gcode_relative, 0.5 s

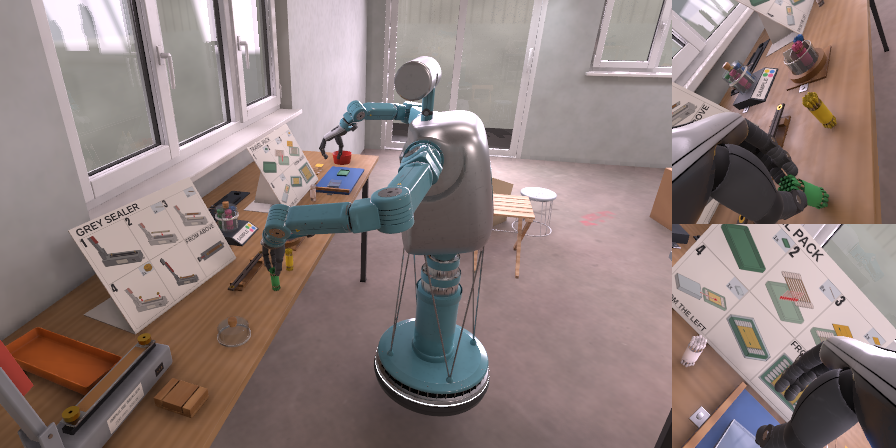R 511 -322 163, 0 0 -100, 100 8 0, 40, tips 15 19 124, 21 74 125, 5 74 125. L 463 480 72, 0 0 -100, -69 73 0, 17, tips 15 -30 124, 21 -61 125, 4 -64 126. Base. Camera 8 1497 741, 23 -87 -43, -97 -26 -1

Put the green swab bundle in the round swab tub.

T1 G91 G1 X0.0 Y0.0 Z0.0 A0.0 B0.0 C0.0 S39.9
T2 G91 G1 X1.8 Y-6.7 Z74.8 A0.0 B0.0 C0.0 S2.0
T2 M100 (middle) 0.5 1.5 -0.8
